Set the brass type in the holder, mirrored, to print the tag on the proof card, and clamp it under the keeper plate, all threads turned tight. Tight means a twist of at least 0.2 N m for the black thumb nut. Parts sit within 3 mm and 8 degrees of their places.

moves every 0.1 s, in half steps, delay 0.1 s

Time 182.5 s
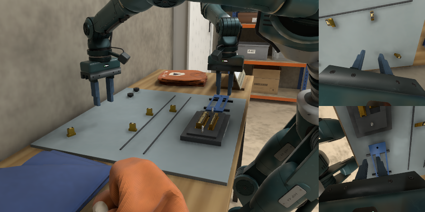C520 R554571477500600499406500535025e552498550 L457568449500600500442500419039e503487396

L492500495500388500500e501496502
L492500495500388500500e501502497
L493502492500388500500e500506496
L493500492500388500500e501494502
L493500494500388500500e500500500
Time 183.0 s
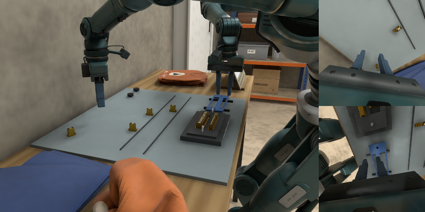C520 R554571477500600499406500535025e552498550 L455568447500600500537500407039e503486397

L492498495502390499500e499508496
L491502493502388499500
L491500493500388500500
L492498495499388498500
L492498495499388498500
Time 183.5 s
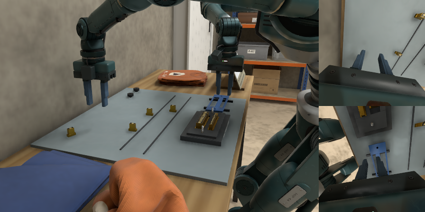C520 R554571477500600499406500535025e552498550 L453568445500600500598500480039e503487396

L491500493500392500500
L494502496500416500500
L497500497500440500500
L499500496500452500500e501480515
L497502497500456500500e506454540
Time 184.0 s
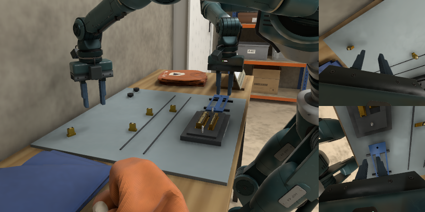C520 R554571477500600499406500535025e552498550 L451568444500600500584500554039e503486398

L479498484500462500500e504466541
L453496464500472500500e497510516
L435510450502486499500e490558495
L425528442e490588502
L439538450e492590514
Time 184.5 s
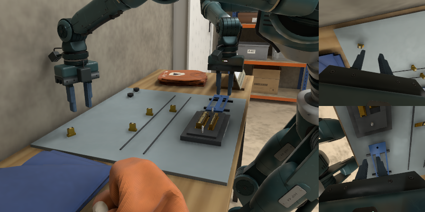C520 R554570477500600499406500535025e552498550 L441569437500600500568499573039e503485404

L467542469498500501500e498570518
L490536489
hold
L498504501
hold
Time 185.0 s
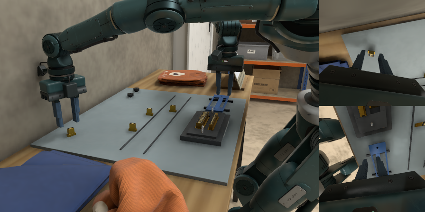C520 R554571477500600499406500535025e552498550 L435577431501600500568500573039e502500407

hold
hold
L501508502500500500487
L501518502
L501524502
L500524500
